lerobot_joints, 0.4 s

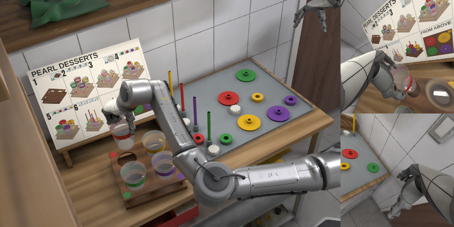R joints 73 68 -41 86 -97 80 -167, 674 -272 247, 0 0 -100, 94 34 0, 104, tips 9 -10 133, 25 112 135, 6 113 135, -11 113 131. L joints 53 83 -30 81 70 -78 32, 665 655 228, 0 -1 -100, -92 -39 0, 52, tips 11 -5 134, 16 -97 136, 7 -49 68, -11 -47 60. Torso joints 579. Base. Camera -221 953 1112, 64 -36 -68, -55 -83 -8
{"right_j1.pos": 73.4, "right_j2.pos": 68.3, "right_j3.pos": -40.9, "right_j4.pos": 86.1, "right_j5.pos": -96.9, "right_j6.pos": 79.6, "right_j7.pos": -166.9, "right_grip.pos": 100, "right_thumb_x.pos": 8.8, "right_thumb_y.pos": -10.0, "right_thumb_z.pos": 133.1, "right_index_x.pos": 24.9, "right_index_y.pos": 112.2, "right_index_z.pos": 134.9, "right_middle_x.pos": 6.5, "right_middle_y.pos": 112.7, "right_middle_z.pos": 135.3, "right_ring_x.pos": -11.3, "right_ring_y.pos": 113.1, "right_ring_z.pos": 131.3, "left_j1.pos": 53.3, "left_j2.pos": 83.4, "left_j3.pos": -30.2, "left_j4.pos": 80.9, "left_j5.pos": 69.6, "left_j6.pos": -78.1, "left_j7.pos": 31.9, "left_grip.pos": 50, "left_thumb_x.pos": 11.1, "left_thumb_y.pos": -4.6, "left_thumb_z.pos": 133.8, "left_index_x.pos": 16.5, "left_index_y.pos": -97.4, "left_index_z.pos": 135.6, "left_middle_x.pos": 7.0, "left_middle_y.pos": -48.6, "left_middle_z.pos": 67.6, "left_ring_x.pos": -10.8, "left_ring_y.pos": -46.8, "left_ring_z.pos": 60.3, "t1.pos": 578.9, "forward.pos": 0.0, "left.pos": 0.0, "turn_left.pos": 0.0}

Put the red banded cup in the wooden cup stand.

{"right_j1.pos": 73.4, "right_j2.pos": 68.3, "right_j3.pos": -40.9, "right_j4.pos": 86.1, "right_j5.pos": -96.9, "right_j6.pos": 79.6, "right_j7.pos": -166.9, "right_grip.pos": 100, "right_thumb_x.pos": 8.8, "right_thumb_y.pos": -9.9, "right_thumb_z.pos": 133.1, "right_index_x.pos": 24.9, "right_index_y.pos": 112.2, "right_index_z.pos": 134.9, "right_middle_x.pos": 6.5, "right_middle_y.pos": 112.7, "right_middle_z.pos": 135.4, "right_ring_x.pos": -11.4, "right_ring_y.pos": 113.0, "right_ring_z.pos": 131.4, "left_j1.pos": 45.3, "left_j2.pos": 83.2, "left_j3.pos": -30.0, "left_j4.pos": 82.8, "left_j5.pos": 67.0, "left_j6.pos": -71.7, "left_j7.pos": 35.6, "left_grip.pos": 36, "left_thumb_x.pos": 10.0, "left_thumb_y.pos": -16.5, "left_thumb_z.pos": 133.8, "left_index_x.pos": 16.4, "left_index_y.pos": -85.7, "left_index_z.pos": 136.4, "left_middle_x.pos": 7.0, "left_middle_y.pos": -48.0, "left_middle_z.pos": 67.8, "left_ring_x.pos": -10.7, "left_ring_y.pos": -46.1, "left_ring_z.pos": 60.6, "t1.pos": 579.1, "forward.pos": 0.0, "left.pos": 0.0, "turn_left.pos": 0.0}
